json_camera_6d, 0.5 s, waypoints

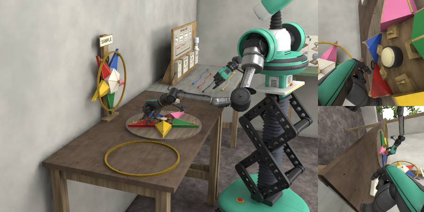R 372 -132 2298, -60 64 47, -35 32 -88, 45, tips 16 6 124, 15 88 126, 7 43 74, -9 40 66, -21 39 59. L -69 73 1864, -62 78 8, 27 31 -91, 45, tips 15 -6 124, 15 -88 125, 6 -44 73, -10 -41 64, -21 -39 57. Base. Camera 720, 0 -95 -33
{"right": {"position": [0.372, -0.132, 2.298], "rotation": [0.718, 0.695, -0.033, -0.349, 0.319, -0.881], "gripper": 0.045, "thumb": [0.016, 0.006, 0.124], "index": [0.015, 0.088, 0.126], "middle": [0.007, 0.043, 0.074], "ring": [-0.009, 0.040, 0.066], "little": [-0.021, 0.039, 0.059]}, "left": {"position": [-0.069, 0.073, 1.864], "rotation": [0.734, 0.544, 0.406, 0.271, 0.313, -0.910], "gripper": 0.045, "thumb": [0.015, -0.006, 0.124], "index": [0.015, -0.088, 0.125], "middle": [0.006, -0.044, 0.073], "ring": [-0.010, -0.041, 0.064], "little": [-0.021, -0.039, 0.057]}, "base": [0.000, 0.000, 0.000]}

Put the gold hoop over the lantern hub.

{"right": {"position": [0.372, -0.132, 2.298], "rotation": [0.718, 0.695, -0.033, -0.349, 0.319, -0.881], "gripper": 0.044, "thumb": [0.015, 0.006, 0.124], "index": [0.015, 0.088, 0.126], "middle": [0.007, 0.043, 0.074], "ring": [-0.010, 0.040, 0.066], "little": [-0.021, 0.039, 0.060]}, "left": {"position": [-0.069, 0.022, 1.847], "rotation": [0.734, 0.545, 0.406, 0.271, 0.313, -0.910], "gripper": 0.045, "thumb": [0.015, -0.006, 0.124], "index": [0.015, -0.088, 0.125], "middle": [0.006, -0.044, 0.074], "ring": [-0.010, -0.041, 0.065], "little": [-0.021, -0.039, 0.059]}, "base": [0.000, 0.000, 0.000]}
